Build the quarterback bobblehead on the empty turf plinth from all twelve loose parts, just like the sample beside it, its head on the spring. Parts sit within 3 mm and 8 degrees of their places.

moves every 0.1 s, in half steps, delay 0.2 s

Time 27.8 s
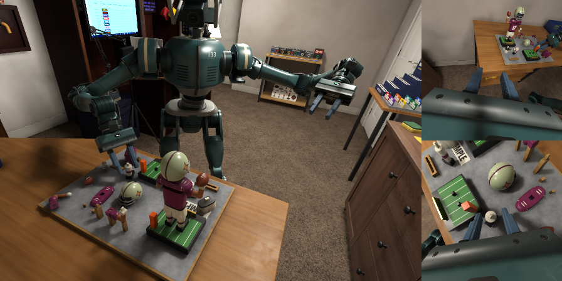C531 R445614387542581459430500429039e374587465 L589562403441554439428500570040e619567503

hold
hold
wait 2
R500492500
R500480500500502500500
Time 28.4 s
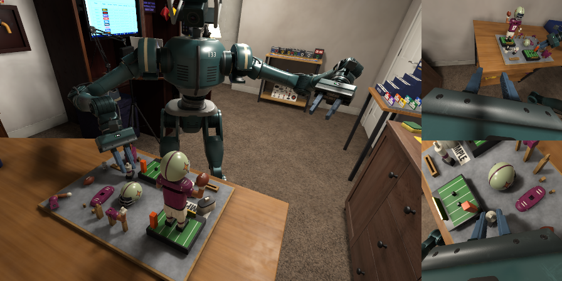C531 R445614387542581459430500429021e374587465 L589562403441554439428500570040e619567503

R499462498500506500500
R499446498500512500500
R499426498500520500500
R502416499500526500500
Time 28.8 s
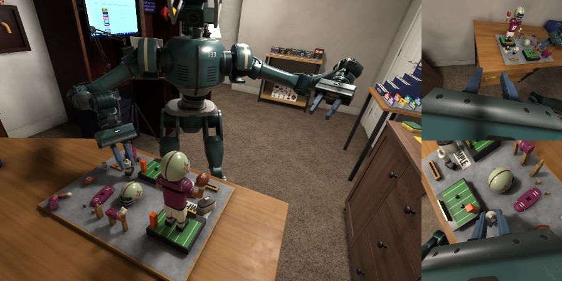C531 R444608387540581458428500431021e374586464 L589562403441554439428500570040e619567503

R528426506498528501500
R555452512498526501500
R574488519500526500500
R580516520500526500500
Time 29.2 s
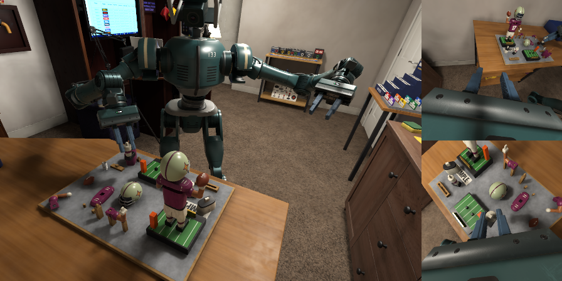C531 R448593388532581451417500445021e377582459 L589562403441554439428500570040e619567503

R570536519500524500500
R554542513500520500500
R529542508500512500500
R508534503
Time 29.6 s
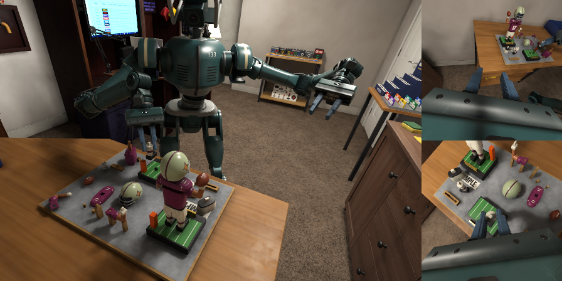C531 R463597391522582447408499461021e389587450 L589562403441554439428500570040e619567503

R500524500
R498516501
hold
R500502500
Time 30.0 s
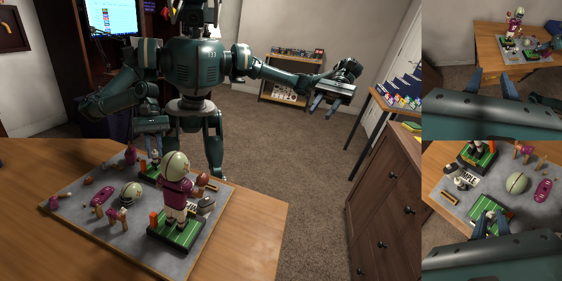C531 R465603392521582446407500464021e391591450 L589562403441554439428500570040e619567503

hold
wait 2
R500506500
R502510499
R501512497
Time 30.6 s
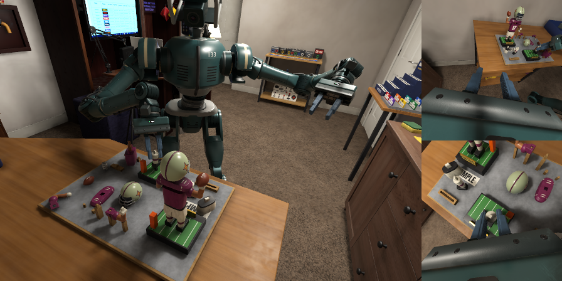C531 R465604392521582446407499464021e391591451 L589562403441554439428500570040e619567503

R502510499
R500512500
R500512500
R500512500
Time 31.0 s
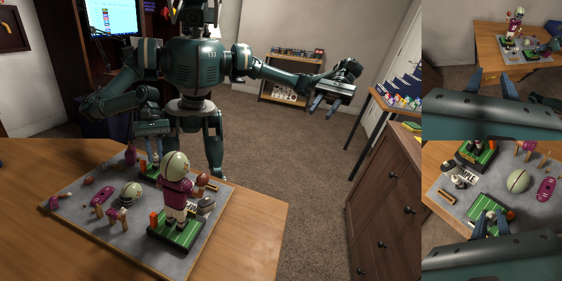C531 R465606392520582446407499464021e391592451 L589562403441554439428500570040e619567503

R500508500
hold
R500502500
R500502500
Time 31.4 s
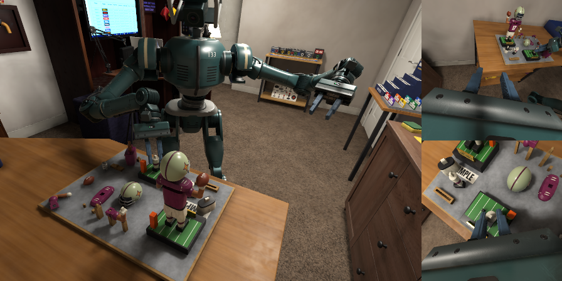C531 R465608392521582446407499464021e391593452 L589562403441554439428500570040e619567503

hold
hold
R500502500500500500514
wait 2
R500500500
hold
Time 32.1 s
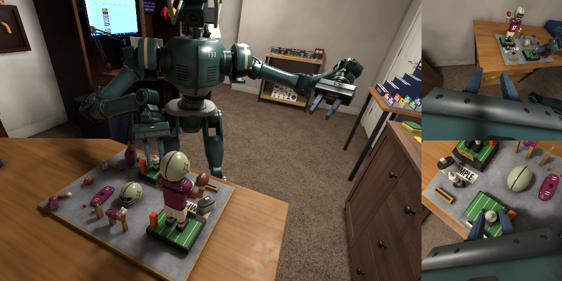C531 R465608392521582446407500464035e391593452 L589562403441554439428500570040e619567504

hold
R497488508
R495472516
R504454516500504500500
R521444510500510500500
R550446488500514500500e561474443
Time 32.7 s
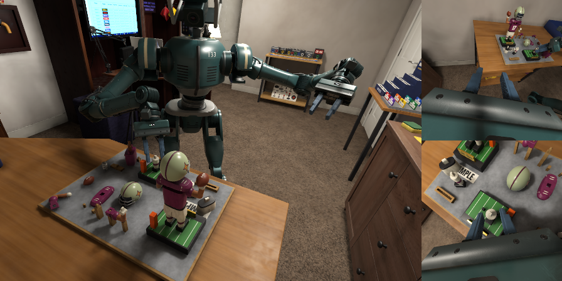C531 R465606393521581446407499464035e390592452 L589562403441554439428500570040e619567503

R572458466500518500508e574452429
R586478452502520499500e578442429
R588498449501520497500e580446442
R586522448499520498500e582464459
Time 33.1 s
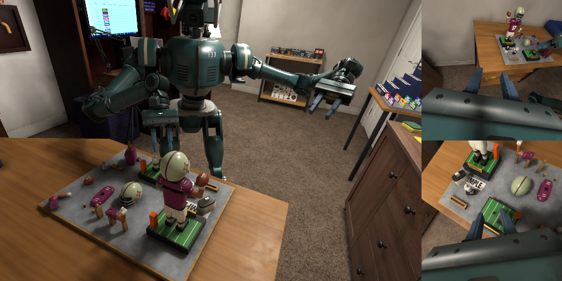C531 R474596392516582444404500472039e401586442 L589562403441554439428500570040e619566504

R577538448499518498500e581486475
R553544458499514498500
R528542466499510498500
R512530478
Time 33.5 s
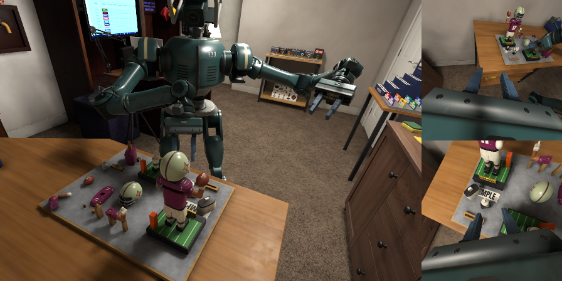C531 R491598381508582443401500486043e418578432 L589562403441554439428500570040e619566504

R503520487500502500500
R502508495
hold
R499502498
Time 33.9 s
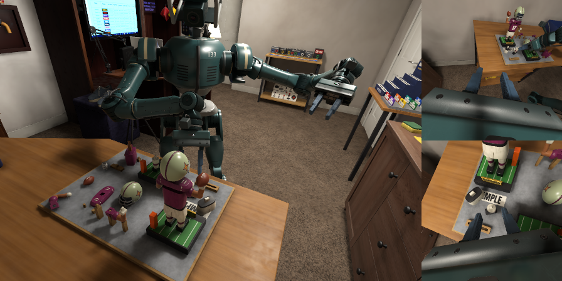C531 R495605376506582443400501491043e423580432 L589562403441554439428500570040e619566504

hold
hold
hold
R502516490500504500500
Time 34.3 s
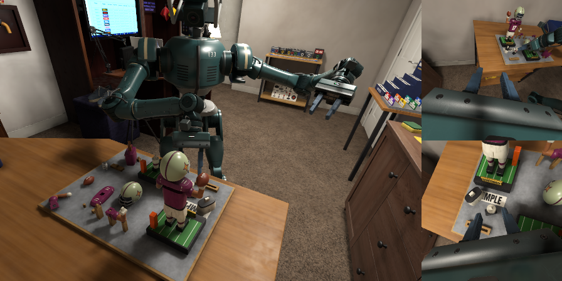C531 R495605376506582443400501491043e423580432 L589562403441554439428500570040e619566504

R501532479500506500500
R502538477
R501530479
R502520486
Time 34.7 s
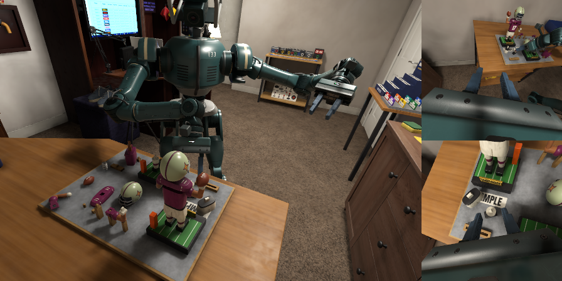C531 R495610373504582443400501494043e424581432 L589562403441554439428500570040e619567504

R502514490
hold
hold
R500500500
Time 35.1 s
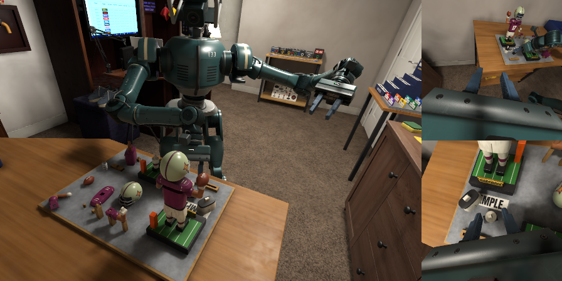C531 R496614370504582443400501494043e425582433 L589562403441554439428500570040e619567504

R500500500500500500460
R499500498500502500460
R500500500500502500461
hold
hold
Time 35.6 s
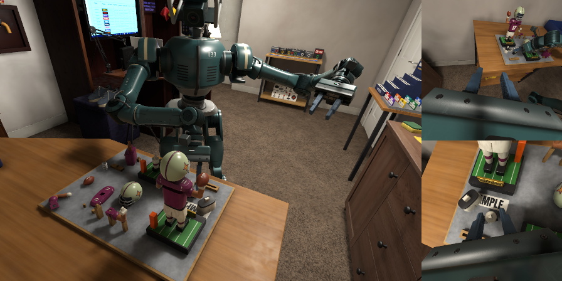C531 R496614370504582443400501495030e426582433 L589562403441554439428500570040e619567504

hold
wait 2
R500492500
R498482501500498500500
R496470504500484500500
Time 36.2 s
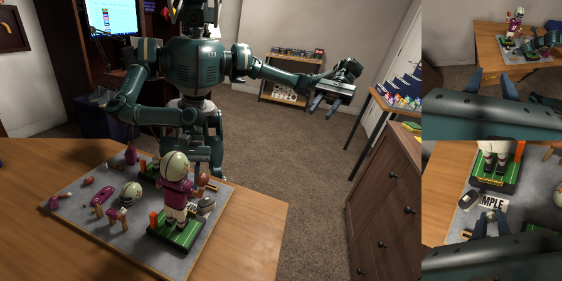C531 R496614370504582443400501495021e426582433 L589562403441554439428500570040e619567504

R491466509500472500500
R485468514500464500500
R479472520500462500500
R475476522500462500500
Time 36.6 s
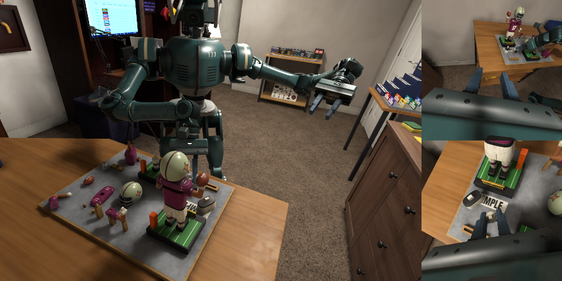C531 R494608371511582444402501482021e422580432 L589562403441554439428500570040e619567504

R473480522500464500500
R472484525500464500500
R472486525501464502500
R471484526501462502500
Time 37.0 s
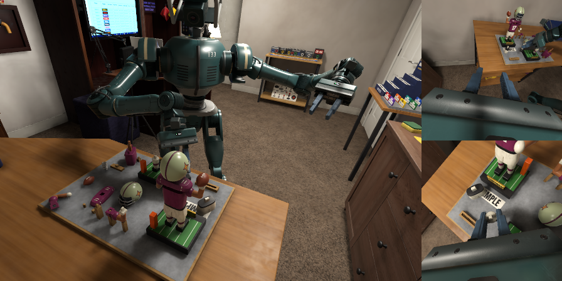C531 R489603376526581448410500456021e410579434 L589562403441554439428500570040e619567504

R471484526500462500500
R471488526500464500500
R471488526500464500500
R471488526502464499500
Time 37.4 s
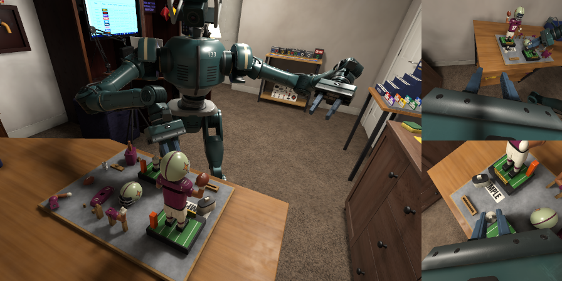C531 R483600381538581456425499434021e398577438 L589562403441554439428500570040e619567504

R469492527502462499500
R471500526500462500500
R474510524500466500500
R483520515501478502500
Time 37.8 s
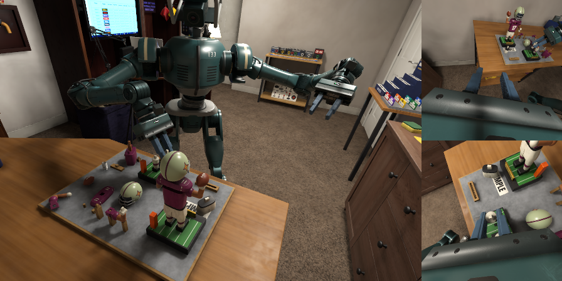C531 R477598387549581468446499416021e389575443 L589562403441554439428500570040e619567504

R494526505
R500524500
R500516500
hold
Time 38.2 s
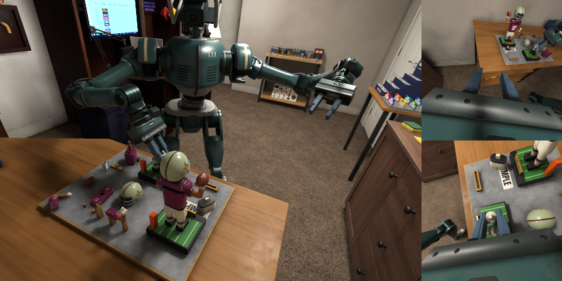C531 R474602389552582475457499410021e385575446 L589562403441554439428500570040e619567504

hold
R500500500
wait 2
R500506500499504498500
R502512499499506498500
R502514499500506500500
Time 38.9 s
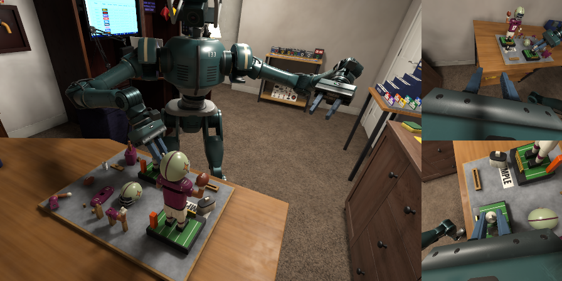C531 R474603389552582474457499410021e385576447 L589562403441554439428500570040e619567504

R499510498
R500510500
R500512500
R500512500
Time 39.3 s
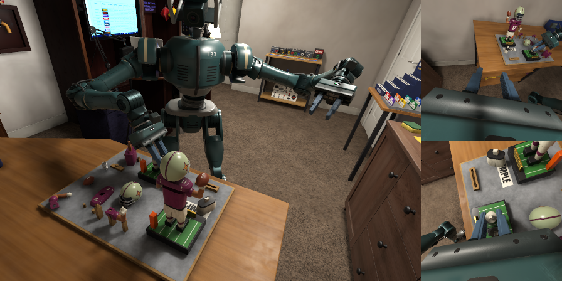C531 R474606389551581472454499411021e385577447 L589562403441554439428500570040e619567504

R500510500
R500506500
R500504500
hold
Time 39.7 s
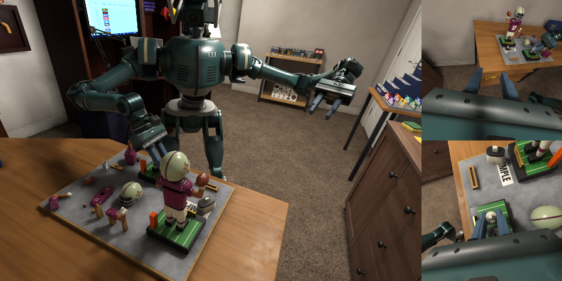C531 R474608389551581472454499411021e385578448 L589562403441554439428500570040e619567504

hold
R500502500500500500514
hold
hold
hold
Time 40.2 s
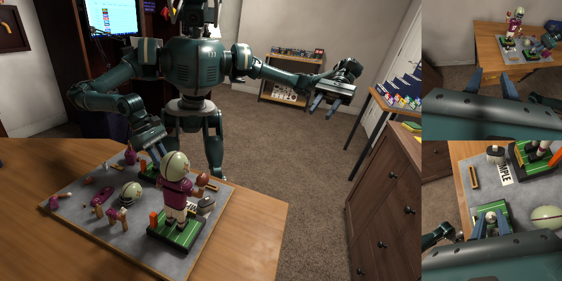C531 R474608389551581472454499411027e385578448 L589562403441554439428500570040e619566504

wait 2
R491488505
R486474507
R494460496499506498500
R512458485499514498500
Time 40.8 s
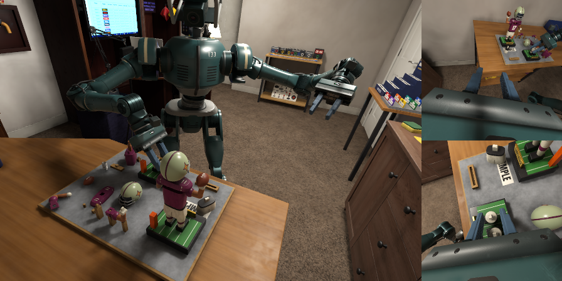C531 R474608389551581472454499411035e385578448 L589562403441554439428500570040e619567504

R540470469498520496500
R561488456498522496530
R570504449498524496500
R572510448498524496500
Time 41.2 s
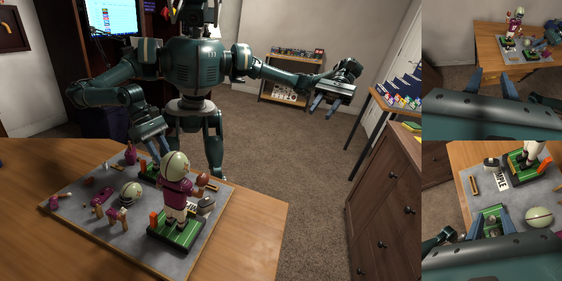C531 R476600387550580467446499416035e387576445 L589562403441554439428500570040e619567504

R570516449496524496500
R569522450496524496500
R567530451496526496500
R561532451496524497500
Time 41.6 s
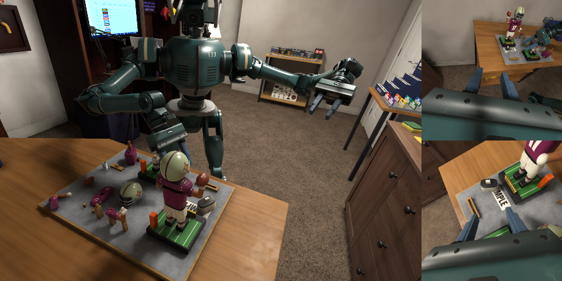C531 R490602376546579459433500426064e402578437 L589562403441554439428500570040e619566504

R546534459496520497500
R532532466496514497500
R518526478497508499500
R509516487
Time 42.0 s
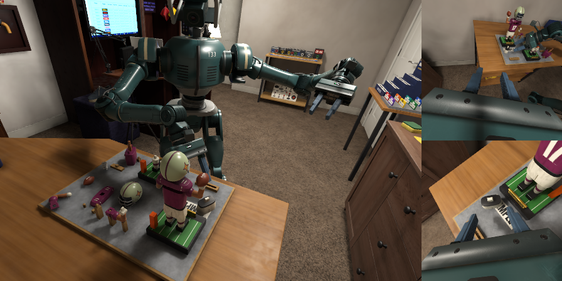C531 R503608367540577450422501438065e418581433 L589562403441554439428500570040e619566504

R504508494
hold
R500502500
hold
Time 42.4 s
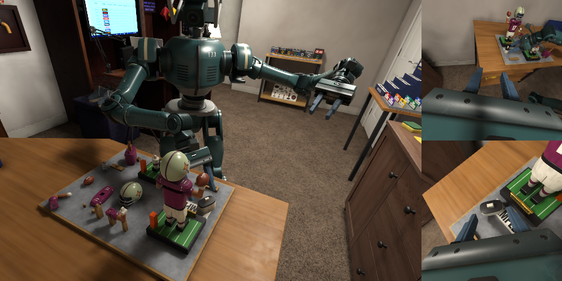C531 R506612363539576448419501441065e422582433 L589562403441554439428500570040e619566504

hold
hold
R506514490500502500500
R512530480
R516534478
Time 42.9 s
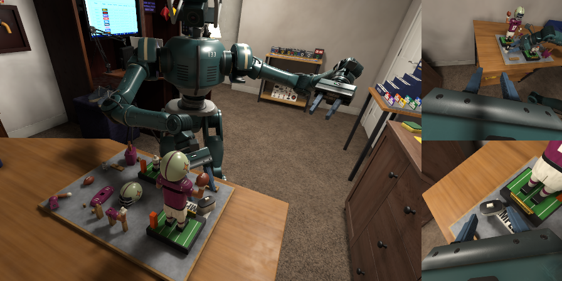C531 R506612363539576448419501441065e422582433 L589562403441554439428500570040e619567504

R513528482
R510518488
R504514491
R504506494
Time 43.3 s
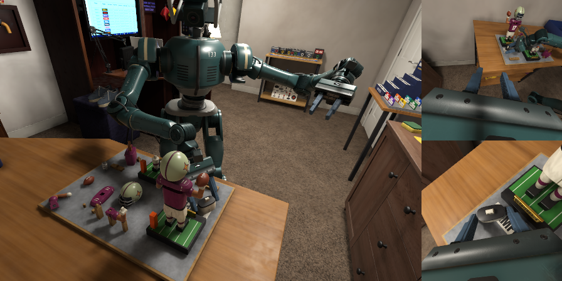C531 R509619359538576448419501442065e427583433 L589562403441554439428500570040e619567504

hold
R500500500
R498500501500500500460
R498500501500500500460
